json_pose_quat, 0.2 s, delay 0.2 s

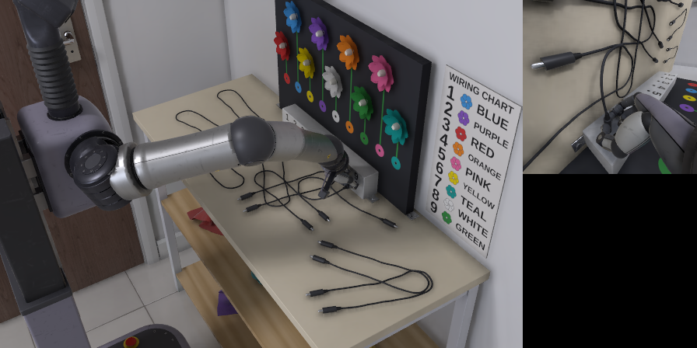R 636 -178 29, 62 -29 -73, 0 93 -37, 1, tips 15 28 90, 15 47 93, 5 37 53, -9 36 47. Base. Camera -104 -1130 1013, 36 70 -62, 87 -50 -6
{"arm": {"position": [0.636, -0.178, 0.029], "rotation": [0.323, -0.062, 0.927, -0.180], "gripper": 0.001, "thumb": [0.015, 0.028, 0.090], "index": [0.015, 0.047, 0.093], "middle": [0.005, 0.037, 0.053], "ring": [-0.009, 0.036, 0.047]}, "base": [0.000, 0.000, 0.000]}

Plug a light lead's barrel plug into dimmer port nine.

{"arm": {"position": [0.635, -0.177, 0.030], "rotation": [0.324, -0.062, 0.927, -0.180], "gripper": 0.007, "thumb": [0.015, 0.024, 0.090], "index": [0.015, 0.051, 0.093]}}
